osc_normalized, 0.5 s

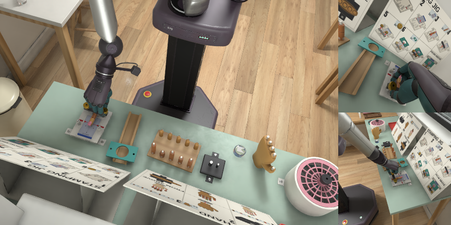R 420 -180 52, 0 0 -100, 99 -10 0, 8, tips 8 30 124, 21 63 125, 6 45 70, -10 42 62, -22 41 56. Base. Camera 909 142 942, -53 -10 -84, -29 95 7

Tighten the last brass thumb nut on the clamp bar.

[0.000, 0.000, 0.000, 0.000, 0.000, 0.000, 0.69, -0.007, -0.093, 0.019, -0.022, 0.096, 0.018, 0.000, 0.000, 0.000, 0.000, 0.000, 0.000, 0.000, 0.000, 0.000, 0.000, 0.000, 0.000]
